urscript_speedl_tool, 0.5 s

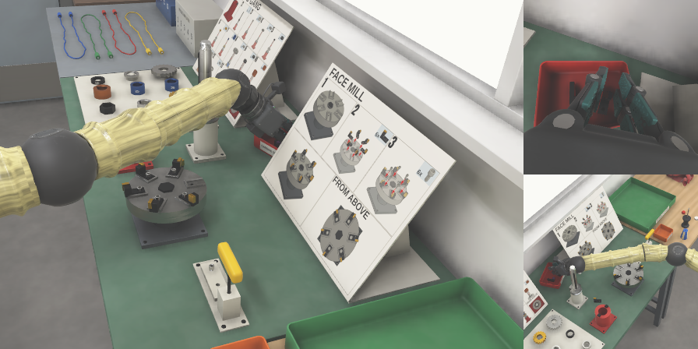R 118 656 1188, 69 67 28, 38 0 -93, 23. Camera 700, 3 54 84, 100 -5 0

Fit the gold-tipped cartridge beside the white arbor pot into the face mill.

speedl(in_tool([0.013, 0.000, -0.012, 0.00, 0.00, 0.00]), a=5)
rq_move(204)
